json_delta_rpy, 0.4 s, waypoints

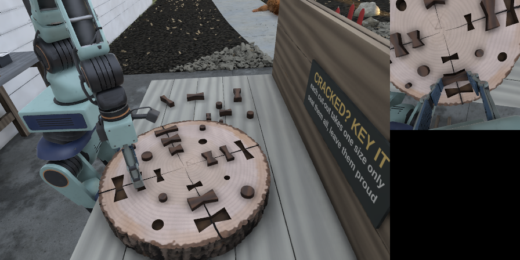R 276 -264 109, 1 1 -100, 39 -92 0, 69. Base. Camera 501 -721 574, -9 80 -59, 100 5 -8

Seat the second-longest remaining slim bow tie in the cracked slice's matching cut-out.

{"arm": {"position": {"x": 3.4, "y": 1.8, "z": -9.9}, "rotation": {"roll": -0.1, "pitch": 0.5, "yaw": -0.9}, "grip": 0.43}, "base": {"forward": -0.1, "left": 0.0, "turn_left": 0.0}}
